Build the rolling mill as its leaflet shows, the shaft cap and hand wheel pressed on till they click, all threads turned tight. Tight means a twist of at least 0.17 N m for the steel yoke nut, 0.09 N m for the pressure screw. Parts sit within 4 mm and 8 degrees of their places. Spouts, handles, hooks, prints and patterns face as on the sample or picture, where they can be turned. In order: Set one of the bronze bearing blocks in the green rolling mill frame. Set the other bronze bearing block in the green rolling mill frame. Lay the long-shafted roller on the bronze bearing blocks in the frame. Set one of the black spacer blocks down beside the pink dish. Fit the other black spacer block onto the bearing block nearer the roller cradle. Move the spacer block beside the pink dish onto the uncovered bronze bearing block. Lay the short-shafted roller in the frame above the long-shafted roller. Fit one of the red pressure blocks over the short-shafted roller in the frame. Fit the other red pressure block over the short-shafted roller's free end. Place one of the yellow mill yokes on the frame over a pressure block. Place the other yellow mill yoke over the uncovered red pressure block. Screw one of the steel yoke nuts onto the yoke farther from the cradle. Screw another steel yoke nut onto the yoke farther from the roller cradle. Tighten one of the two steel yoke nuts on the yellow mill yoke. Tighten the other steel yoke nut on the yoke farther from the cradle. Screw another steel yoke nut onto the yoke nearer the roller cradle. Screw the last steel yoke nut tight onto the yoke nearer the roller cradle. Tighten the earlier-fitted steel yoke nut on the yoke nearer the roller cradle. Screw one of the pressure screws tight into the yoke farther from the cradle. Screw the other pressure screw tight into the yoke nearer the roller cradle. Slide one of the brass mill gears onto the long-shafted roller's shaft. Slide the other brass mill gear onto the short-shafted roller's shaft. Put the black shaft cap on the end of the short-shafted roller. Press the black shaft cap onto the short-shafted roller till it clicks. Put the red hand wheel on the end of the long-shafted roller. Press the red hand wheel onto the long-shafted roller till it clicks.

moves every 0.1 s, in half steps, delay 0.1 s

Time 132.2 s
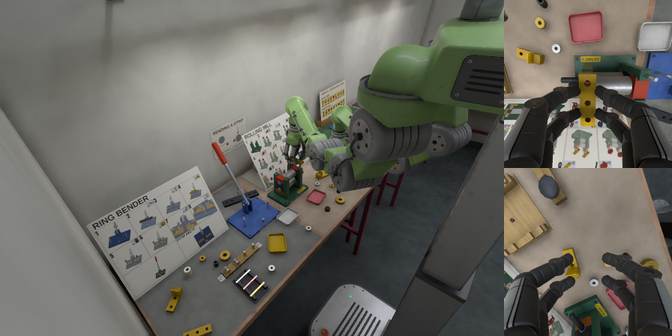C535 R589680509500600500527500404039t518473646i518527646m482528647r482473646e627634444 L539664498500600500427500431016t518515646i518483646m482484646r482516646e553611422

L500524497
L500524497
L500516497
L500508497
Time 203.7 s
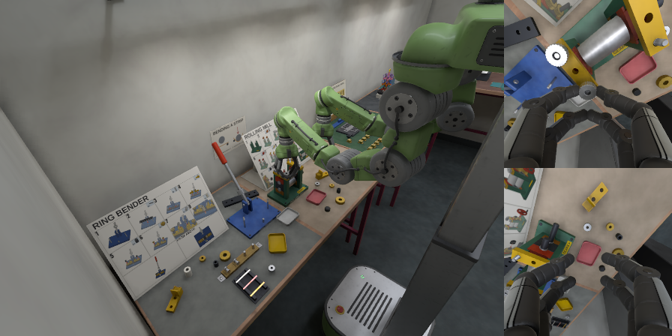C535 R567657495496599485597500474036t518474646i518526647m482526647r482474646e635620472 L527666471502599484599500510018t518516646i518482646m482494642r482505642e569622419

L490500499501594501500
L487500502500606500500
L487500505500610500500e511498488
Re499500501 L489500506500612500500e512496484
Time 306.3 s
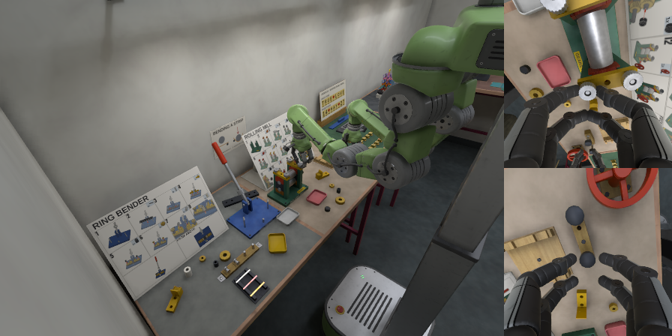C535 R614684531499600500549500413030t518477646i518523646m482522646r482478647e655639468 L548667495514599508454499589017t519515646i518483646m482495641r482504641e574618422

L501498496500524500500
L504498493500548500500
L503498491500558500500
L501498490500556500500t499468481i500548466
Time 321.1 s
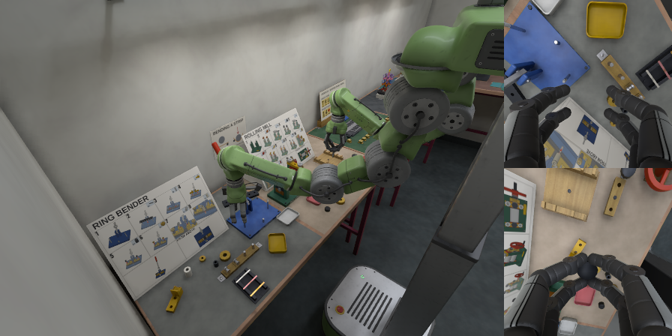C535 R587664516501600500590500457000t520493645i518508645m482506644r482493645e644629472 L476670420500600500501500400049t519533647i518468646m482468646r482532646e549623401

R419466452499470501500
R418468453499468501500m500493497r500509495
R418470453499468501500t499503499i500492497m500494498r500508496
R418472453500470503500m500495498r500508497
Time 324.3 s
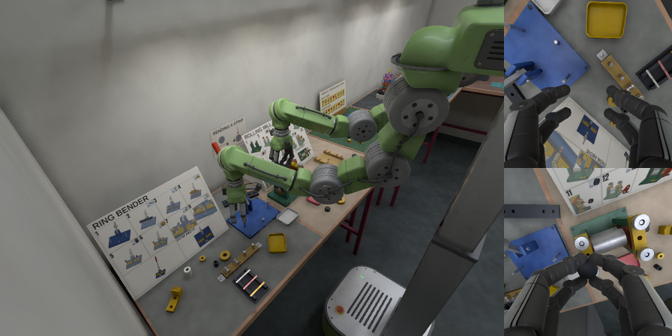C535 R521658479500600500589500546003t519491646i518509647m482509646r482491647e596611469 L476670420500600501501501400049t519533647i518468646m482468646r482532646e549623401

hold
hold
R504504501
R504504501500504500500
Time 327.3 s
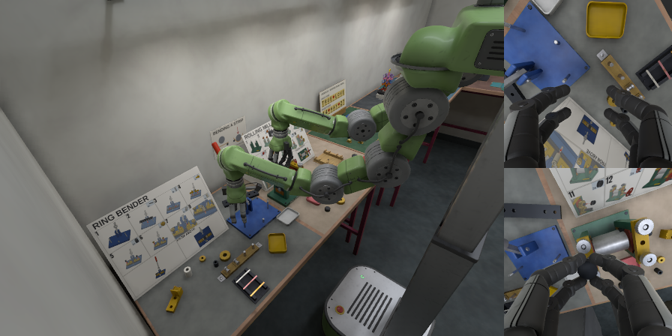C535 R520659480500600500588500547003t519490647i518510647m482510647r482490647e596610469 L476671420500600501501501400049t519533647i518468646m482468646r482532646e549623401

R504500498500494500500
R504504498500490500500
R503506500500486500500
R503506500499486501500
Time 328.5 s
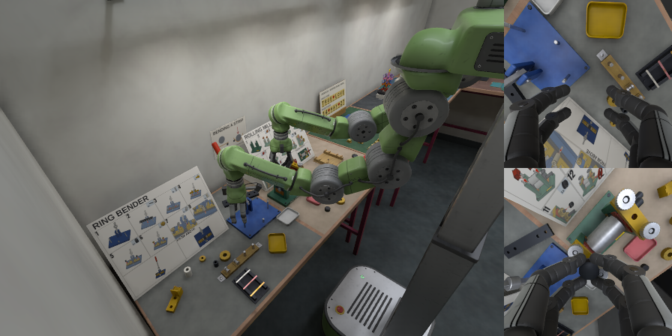C535 R521661480500600500599500490004t519490647i518510646m482511647r482490646e596612469 L476671420500600501502501400049t519533647i518468646m482468646r482532646e549623401

R506500503500612500500
R507498501501610499500m500498499
R507498501501610499500
R507500501500610500500
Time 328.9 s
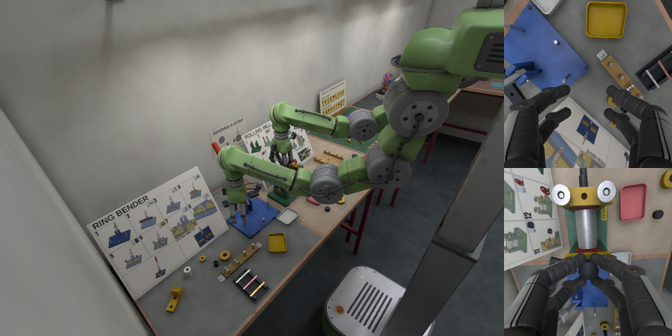C535 R521661480500600500560500420004t519490647i518510646m482511647r482490646e597610469 L476671420500600501502501400049t519533647i518468646m482468646r482532646e549623401

R507498501500612500500
R508498500500612500500
R507498498500610500500
R507498498500610500500
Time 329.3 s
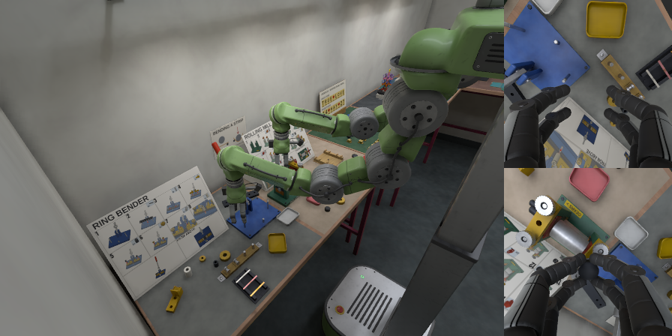C535 R521661480500600500483500401004t519490647i518510646m482511647r482490646e598608469 L476671420500600501501501400049t519533647i518468646m482468646r482532646e550623401

R507498498500610500500
R506498497500610500500i500498500r500503500
R506498497500610500500
R504498496500610500500
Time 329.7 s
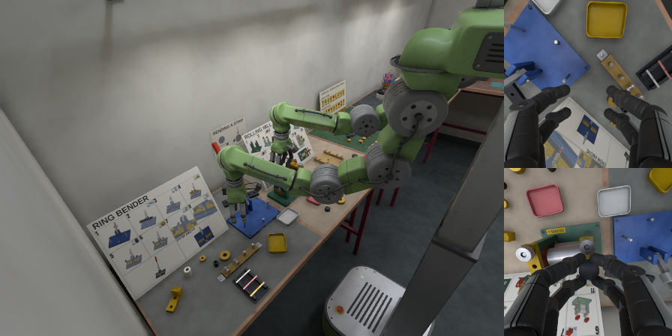C535 R521661480500600500417500444004t519490647i518510647m482512647r482490647e598606469 L476671420500600501501501400049t519533647i518468646m482468646r482532646e550623401

R504500496499612501500
R504500496499612501500
R503498497500610500500
R501498496499610499500
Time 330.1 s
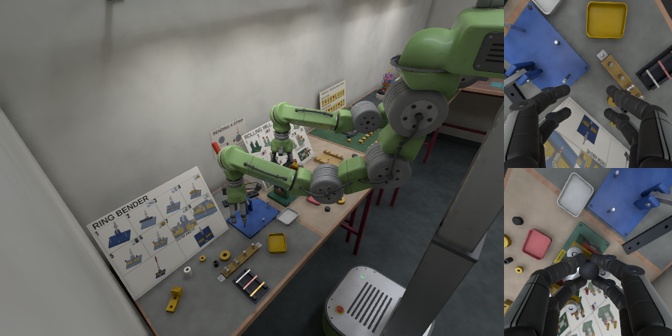C535 R521661480500600500403500523004t519490647i518510647m482512647r482491647e599602469 L476670420500600501501501400049t519533647i518468646m482468646r482532646e550623401

R500500497500610500500
R501498499500610500500
R501498499499610501500
R500498500499612501500
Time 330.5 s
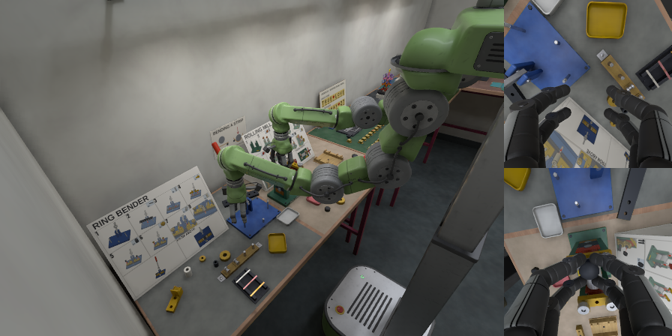C535 R521661480501600500449500586004t518490647i518510647m482512647r482490647e598597468 L476670420500600501501501400049t519533647i518468646m482468646r482532646e550623401

R500498500500612500500
R500498500500610500500
R501498501501610501500
R501498501501606501500
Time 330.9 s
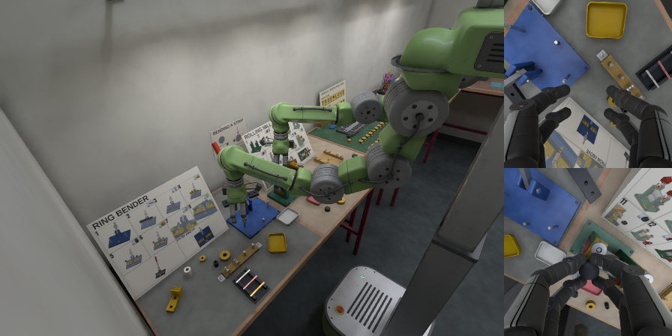C535 R521661480500600499528501596004t518490647i518510647m482512647r482490647e597593469 L476670420500600501501501400049t519533647i518468646m482468646r482532646e549623401

R501498501500580500500
R501498501500550500500
R501498501500536500500
R501498501500532500500
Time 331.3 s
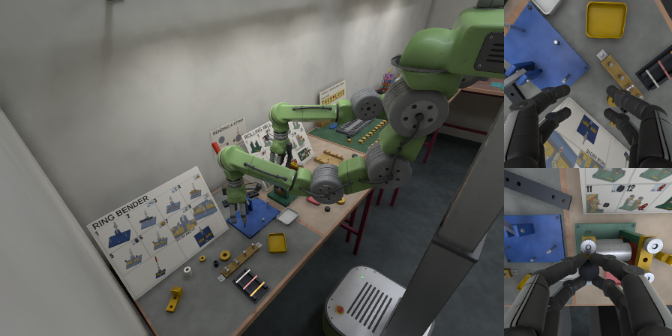C535 R521661480500600500572500569004t518490647i518510647m482512647r482490647e597589469 L476670420500600501502501400049t519533647i518468646m482468646r482532646e549623401

R502500504499530501500
R502502504500520503500
hold
R502500504500502500500
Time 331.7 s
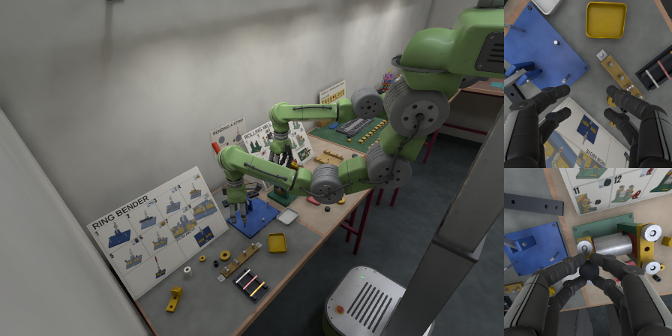C535 R521662480499600499584501555003t518490647i518510647m482513647r482490647e597588469 L476670420500600501502501400049t519533647i518468646m482468646r482532646e549623401

hold
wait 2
Rt500499500i500500499m500497499r500501499
Rt500495500i500504500m500501499r500496499
Rt500492500i500508500m500505499r500493499
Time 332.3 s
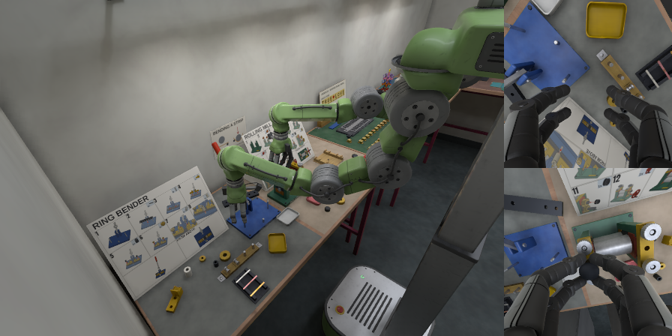C535 R521662480500600499584501554004t518490647i518510646m482513647r482490647e597588469 L476670420500600501501501400049t519533647i518468646m482468646r482532646e549623401

Rt500493500i500508500m500505499r500492500
R503500503i500506500m500505500r500493500
Rt500498500m500503500r500497500
Ri500501500
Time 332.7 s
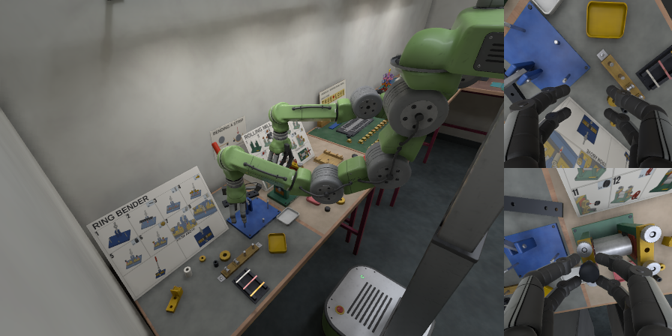C535 R520662481499600499584501554020t518482647i518518646m482519647r482482647e597588469 L476671420500600501501501400049t519533647i518468646m482468646r482532646e549623401

R506498497500498500500m500499500
R507498496501476499500
R510500495501440499500
R507502498500412500500
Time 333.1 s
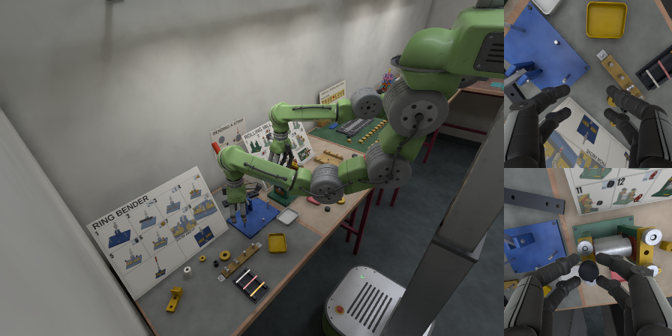C535 R521662480500600500577500564021t518482647i518518646m482519647r482481646e597588469 L476670420500600501501501400049t519533647i518468646m482468646r482532646e550623401

R506500500500398500500
R504498501500392500500
R503498500499390501500
R503500500499388501500
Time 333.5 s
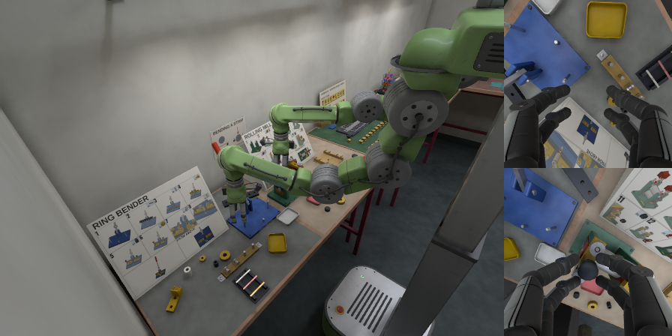C535 R521662480501600500512500599021t518482647i518518646m482518647r482481646e597591469 L476671420500600501501501400049t519533647i518468646m482468646r482532646e549623401

R504498498501388501500
R504498498501388501500
R503498500500390500500
R504498501499390499500
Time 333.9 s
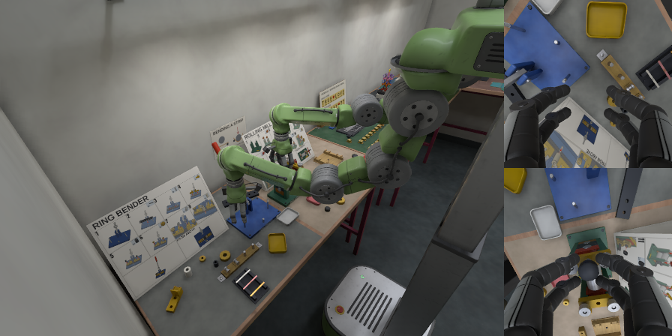C535 R521662480500600500436500576021t518482647i518518646m482518647r482481646e598595469 L476670420500600501501501400049t519533647i518468646m482468646r482532646e549623401

R503498500500390500500
R503498500500390500500
R503498500500388500500
R503498500499388501500
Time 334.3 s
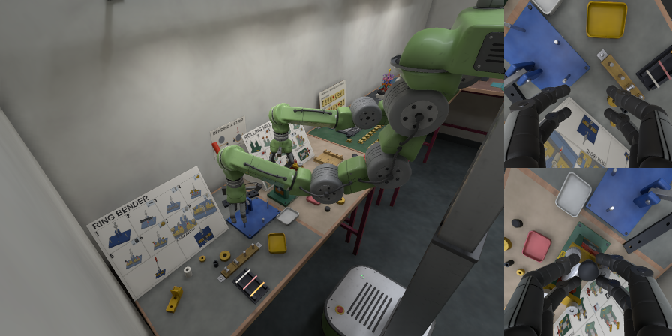C535 R521662480500600500400500506021t518482647i518518646m482518647r482481646e598598469 L476671420500600501501501400049t519533647i518468646m482468646r482532646e549623401

R506500500500390500500
R504498501500390500500
R503498500500390500500
R503498500500390500500
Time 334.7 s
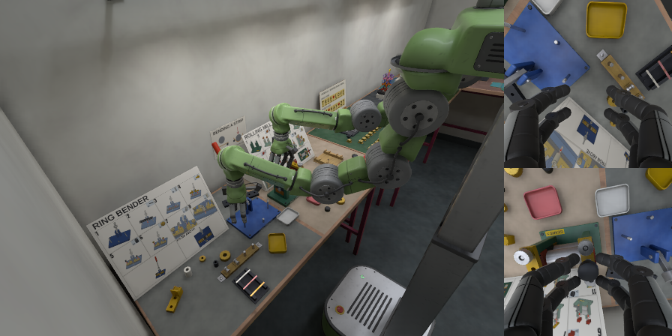C535 R521662480500600500427500431021t518482647i518518646m482518647r482481646e598601469 L476670420500600501501501400049t519533647i518468646m482468646r482532646e550623401

R503498500500388500500
R503498500500388500500
R504498498500390500500
R504498498499390501500
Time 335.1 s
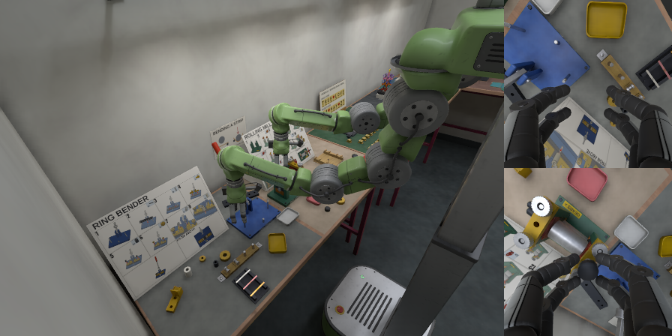C535 R521662480500600500500500400021t518482647i518518646m482518647r482481646e598603469 L476671420500600501501501400049t519533647i518468646m482468646r482532646e549623401

R504498501500390500500
R504498501500390500500
R503498500500390500500
R503498500500388503500
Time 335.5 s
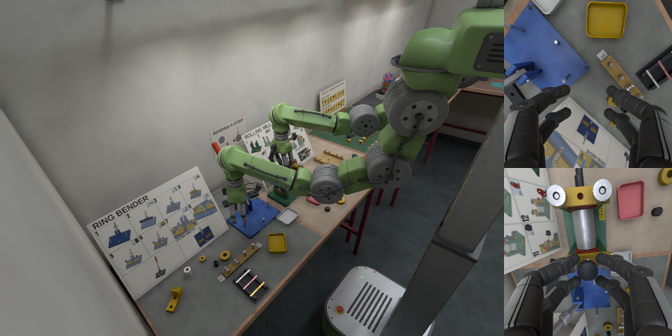C535 R521662480501600500573499431021t518482647i518518646m482518647r482481646e597606469 L476670420500600501501501400049t519533647i518468646m482468646r482532646e550623401

R504500498499388501500
R506500500500390500500
R503498500500390500500
R503498500501412501500
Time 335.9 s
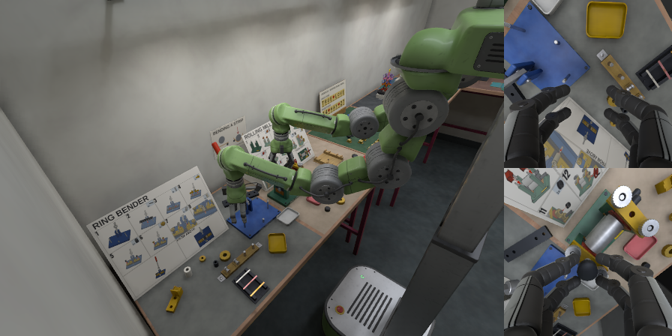C535 R521662480500600500600500506021t518482647i518518646m482518647r482481646e597608469 L476670420500600501501501400049t519533647i518468646m482468646r482532646e550623401

R503498500501444501500
R506498500500464500500
R503496500500468500500
R503498500500468500500
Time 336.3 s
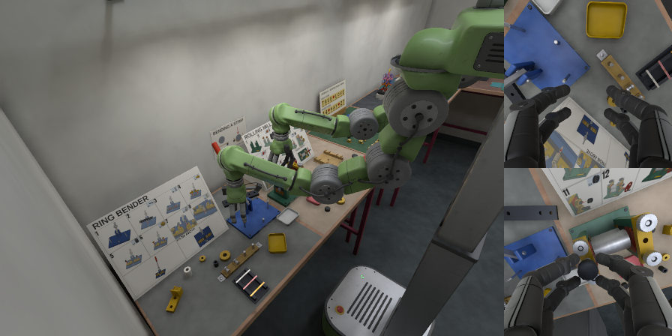C535 R521662480500600500589500546021t518482647i518518646m482518647r482481646e597609469 L476671420500600501501501400049t519533647i518468646m482468646r482532646e550623401

R503500500499472501500
R503498500499484501500
hold
hold
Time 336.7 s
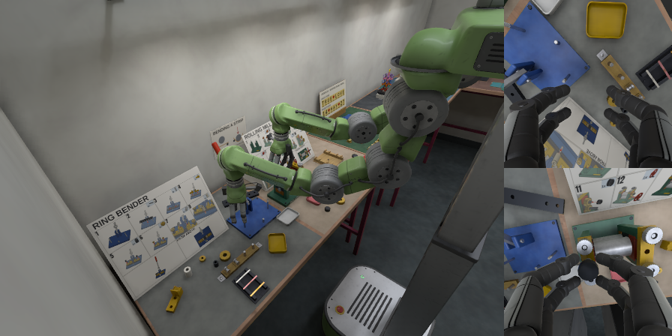C535 R521662480500600500580500560021t518482647i518518646m482518647r482481646e597613469 L476671420500600501501501400049t519533647i518468646m482468646r482532646e550623401

R506498500
Rt500503500i500497500m500496500r500503500
R506498500t500505500i500495500m500495500r500505500
R506498500500502500500t500505500m500495500
Rt500505500i500495500m500494500r500505500
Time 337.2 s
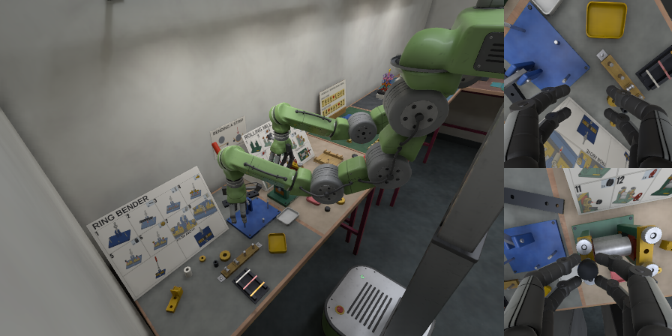C535 R521662480500600500580500559016t518484647i518516647m482516647r482483647e597613469 L476670420500600501501501400049t519533647i518468646m482468646r482532646e550623401

Rt500500499i500496500m500496500r500505500
Rt500507497i500490496m500489495r500510496
R504498498500508500500t500514494i500482491m500482490r500518491
R504498498500540500500t500512495i500484492m500485492r500515492
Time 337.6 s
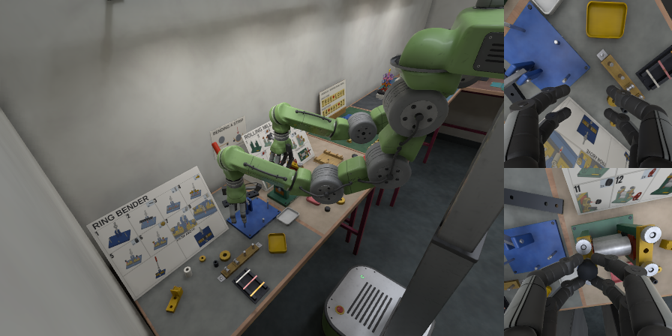C535 R521662480500600500581500559008t519487646i518511646m482510646r482489646e597613469 L476671420500600501501501400049t519533647i518468646m482468646r482532646e550623401

R503496500500574500500t500512494i500482491m500487493r500514493
R503496500500596500500i500483491m500488494r500512494
R503496500500606500500t499513494i500481490m500486493r500514493
R504496501500610500500t499514493i500479488m500482490r500518490
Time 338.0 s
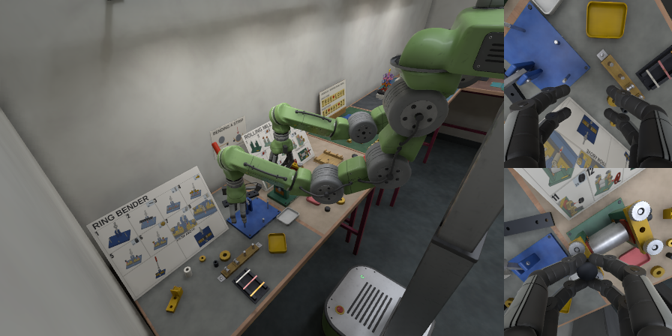C535 R521662480500600500599500516002t520491645i518509645m482506644r482493644e597612469 L476671420500600501501501400049t519533647i518468646m482468646r482532646e550623401

R503496500500610500500t498514493i500477487m500479488r500521488e500498500
R504496501500610500500t498512493i500478487m500480488r500520488
R504496501500610500500t498513494i500478488m500480489r500521489
R503496503500612500500t498512494i500480489m500482490r500519490
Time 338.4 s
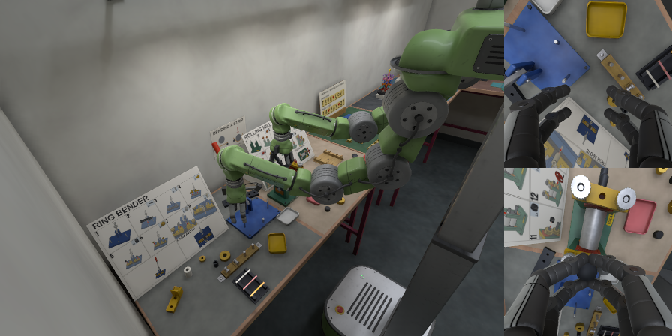C535 R521662479500600499580500440000t520494644i518507644m482505643r482493644e597612469 L476671420500600501501501400049t519533647i518468646m482468646r482532646e549624401

R504494501500612500500t498511495i500481490m500483491r500518491
R506496503500612500500t498510496i500482491m500484492r500517492
R506496503500610500500t498509496i500483492m500485493r500516493e496494502 Le496498502
R507496501500610500500t498507496i500485492m500487493r500514493
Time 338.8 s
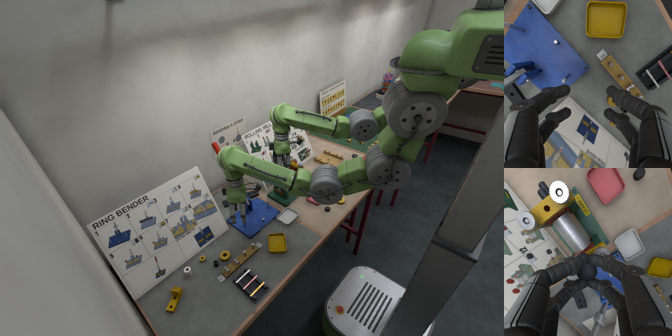C535 R521662480499600500511500401000t520495644i518508644m482505644r482493644e598610469 L476671420500600501502501400049t519533647i518468646m482468646r482532646e549623401

R507496501499610499500t498505497i500487494m500489495r500511495
R507498501499610499500t498503498i500490495m500492496r500508496
R508498500500612500500t498502499i500492497m500494498r500506498
R508496500500612500500i500493497m500495498r500505498
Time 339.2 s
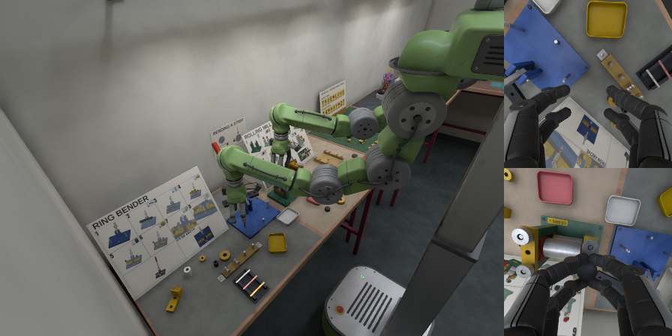C535 R521662480499600499436499424000t520494644i518508645m482506644r482493644e598608469 L476671420500600501501501400049t519533647i518468646m482468646r482532646e550623401

R508498500499610499500t498502499e496490502 Le496496502
R508498500499610499500i500493497r500504498
R507498498499610499500t498501499i500494497m500496498
R508498497500610500500i500495498r500503499
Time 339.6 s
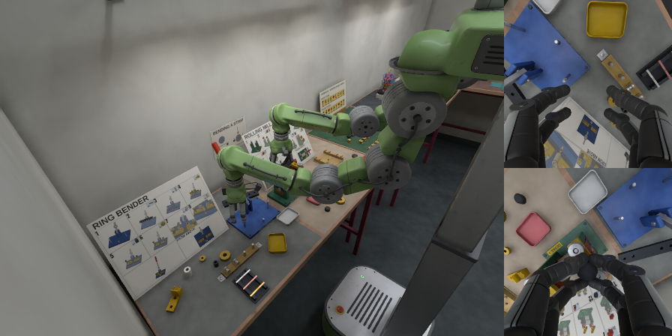C535 R521662480499600500400499495000t520494644i518509645m482506645r482493645e598606469 L476671421500600501502501400049t519533647i518468646m482468646r482532646e550623401

R508498497500612500500t498500500m500496499
R507498498499612499500t498501499i500494497m500495498r500504498e497486500
R507498498499610499500t498502499i500492496m500494497r500505497
R506498497500610500500i500492497r500504498
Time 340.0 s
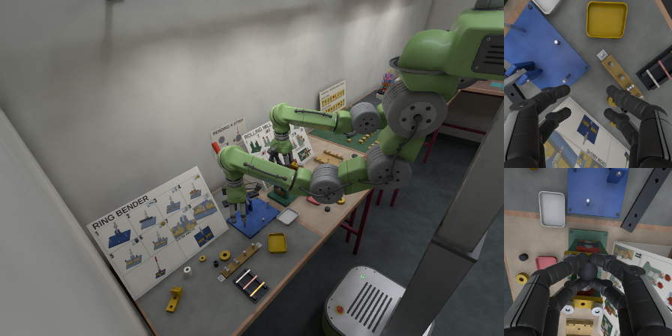C535 R521662480500600500428500569000t520493644i518509645m482507645r482494645e598603469 L476671420500600501501501400049t519533647i518468646m482468646r482532646e550623401

R506498497500610500500i500492497r500505498
R506498497499612501500t498504499i500491496m500492497r500507497e499486501
R506498497499612501500i500490496
R506498497500610500500
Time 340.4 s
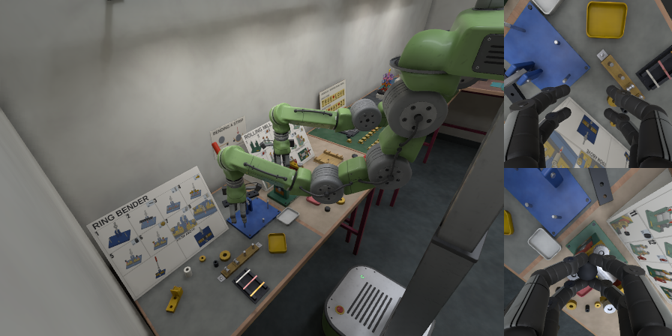C535 R521662480500600500501500600000t520493645i518508645m482506644r482493644e598600469 L476671420500600501501501400049t519533647i518468646m482468646r482532646e550623401

R503498497500604500500t498503498i500492496m500494497r500506497e494484500
R503498497500586500500t498501499i500494497m500496498r500504498
R503498497500568500500t498500500i500496498m500498499r500502499
R503498500499550501500
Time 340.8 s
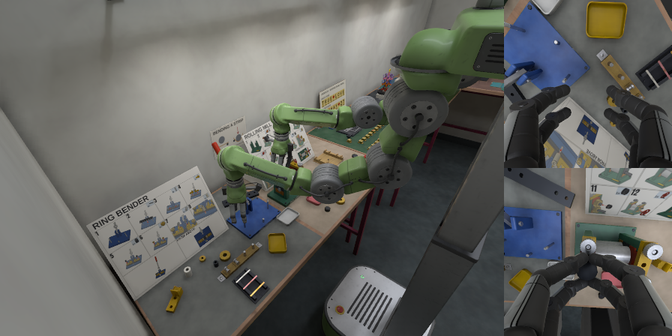C535 R521662480500600500568500573000t520493645i518508645m482506644r482493645e598597469 L476670420500600501501501400049t519533647i518468646m482468646r482532646e550623401

R503498500499528501500t498501499i500494497m500496498r500504498e493446502 Le496502502
hold
Ri500496498m500498499r500502499
Ri500495498m500496499r500503499
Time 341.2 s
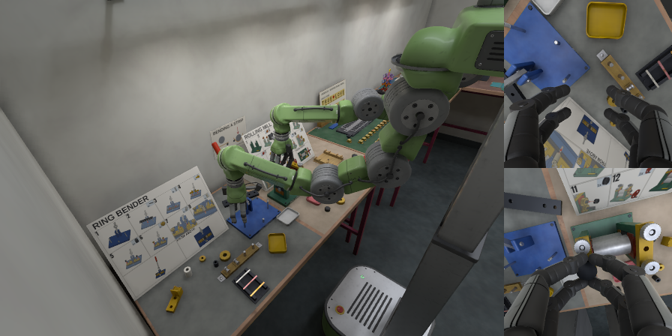C535 R521662480500600500583501555000t520493645i518508645m482506644r482493644e598590469 L476670420500600501501501400049t519533647i518468646m482468646r482532646e549623401

Rt499503499i500493497m500494498r500505498
Rt499500500i500496498m500498499r500502499
Rt499494501i500504500m500506501r500495501
Rt499489502i500509501m500512502r500490502
Rt499489502i500510501m500512502r500489502
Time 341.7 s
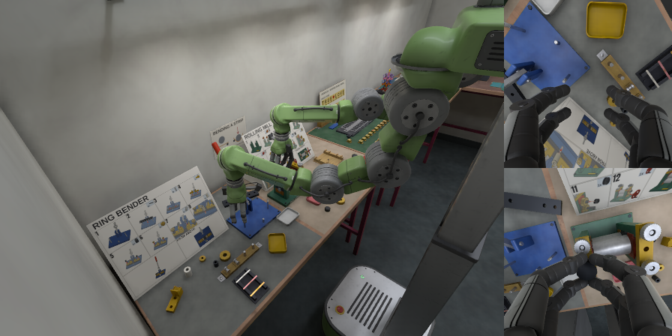C535 R522662480500600500583501556004t520490645i518510645m482509645r482492645e598590469 L476670420500600501501501400049t519533647i518468646m482468646r482532646e549623401

Rt498491502i500508502r500489502
Rt499497501i500503501r500495501
Rm500501500r500499500
R506498500500496500500t500501500
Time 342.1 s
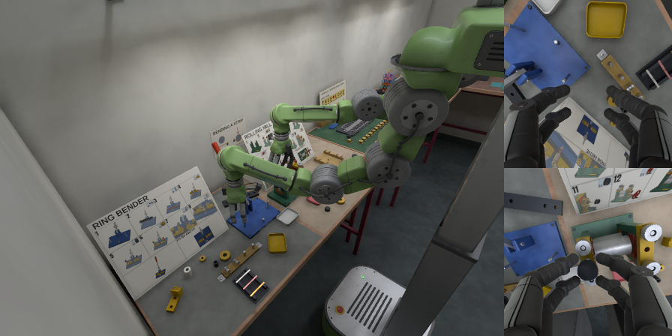C535 R521662480499600500583501556023t518480647i518519647m482519646r482480647e598590469 L476671420500600501502501400049t519533647i518468646m482468646r482532646e549623401

R504498498500468500500e497522500 Le497498500
R503498500500434500500e500542500 Le497496500
R503500500500408500500
R504500501501394501500
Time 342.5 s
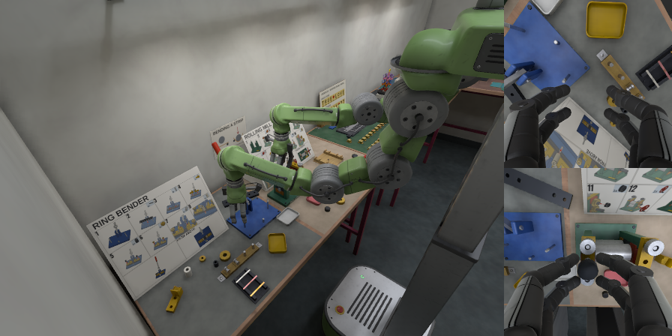C535 R521662480500600500561501579022t518481647i518519647m482519646r482481647e598594469 L476671420500600501501501400049t519533647i518468646m482468646r482532646e550623401

R506498500501390501500
R504498498500390500500
R503498500500390500500
R503498500500390500500
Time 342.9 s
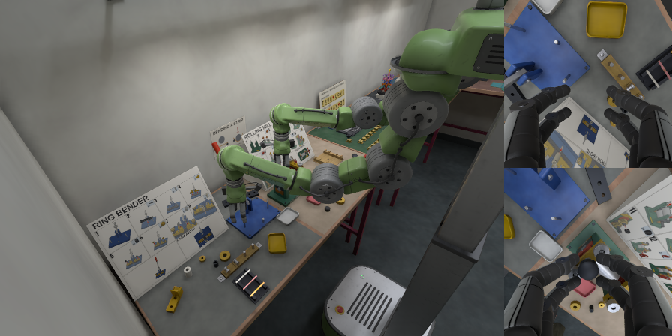C535 R521662480500600500485500599022t518481647i518519647m482519646r482481647e599598469 L476670420500600501501501400049t519533647i518468646m482468646r482532646e550623401

R504500501500388500500
R503498500501388501500
R503500500501390501500
R504498498500390500500
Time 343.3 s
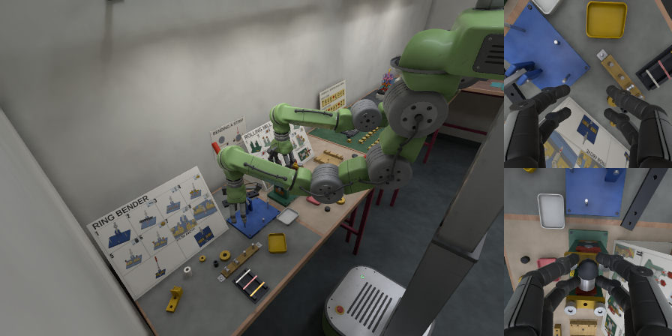C535 R521662480499600500418499557022t518481647i518519647m482519646r482481647e598601469 L476671420500600501501501400049t519533647i518468646m482468646r482532646e550623401

R503498500500390500500
R504498501500390500500
R504498501500390500500
R503498500500390500500
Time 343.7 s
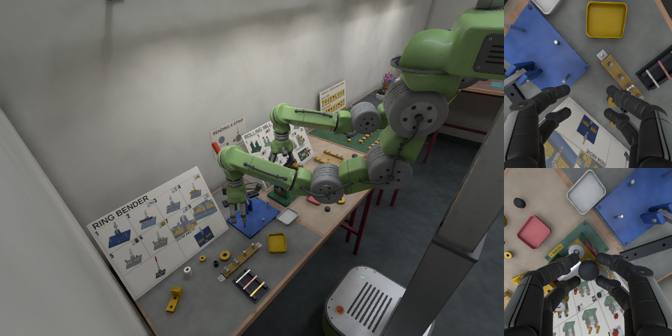C535 R521662480500600500402500480022t518481647i518519647m482519646r482481647e598603469 L476670420500600501501501400049t519533647i518468646m482468646r482532646e550623401

R503498500501390501500
R503498500501390501500
R504498498500396500500
R503498500500410500500
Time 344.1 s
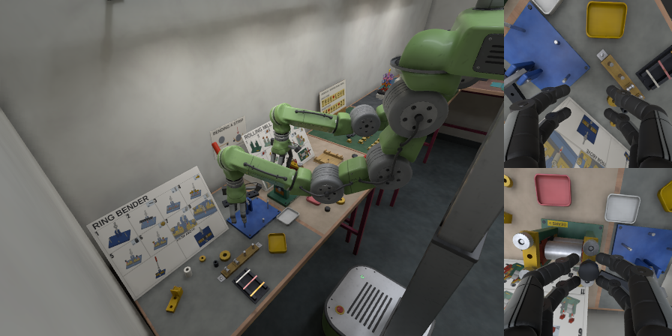C535 R521662480499600500447500415022t518481647i518519647m482519646r482481647e598606469 L476670420500600501501501400049t519533647i518468646m482468646r482532646e550623401

R504500501500444500500
R504498501500478500500
R504498498
hold
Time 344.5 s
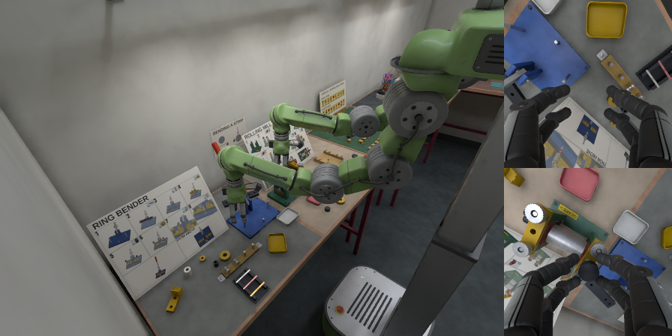C535 R521662480500600500479500402022t518481647i518519647m482519646r482481647e598607469 L476671420500600501501501400049t519533647i518468646m482468646r482532646e550623401

hold
hold
R503498500500502500500t500506499i500495500m500496500r500505500
R500496500500504500500
R500496500500504500500t500506500i500495500m500496500r500505500
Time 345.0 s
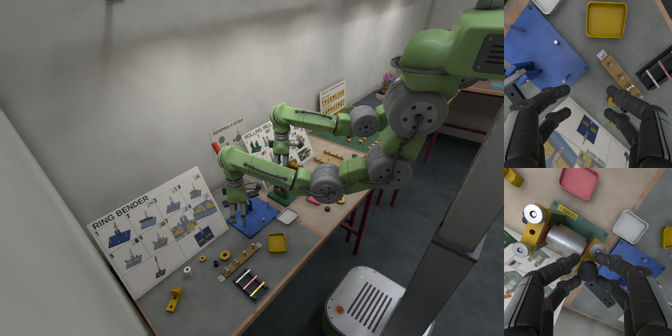C535 R521662480500600500478500403017t518484647i518517647m482517646r482483647e598607469 L476670420500600501501501400049t519533647i518468646m482468646r482532646e550623401

R503498500t500504500i500495500m500496500r500505500
Rt500499500i500496500m500496500r500504500
R503498500501506501500t500502499i500498499m500499499r500501499
R503498500501532501500t500507497i500491496m500492497r500509496e497506500 Le497498500
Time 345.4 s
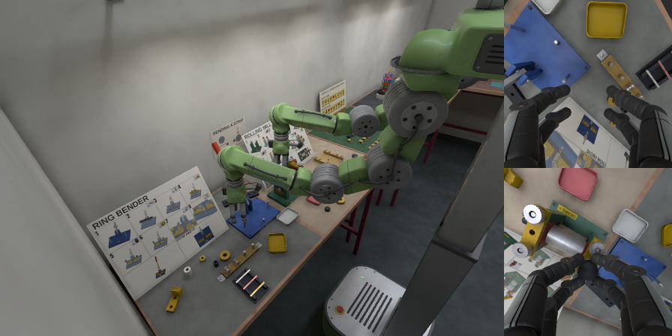C535 R521662480500600500476500403009t518487647i518512647m482513646r482488647e598606469 L476670420500600501501501400049t519533647i518468646m482468646r482532646e550623401

R503498500500560500500t500512495i500484492m500486493r500515493
R503498500500580500500t500514494i500480490m500482491r500519491
R503496500500590500500t500514494i500480490m500481491r500519490
R503496500499594501500t499513494i500480490m500482491r500519490
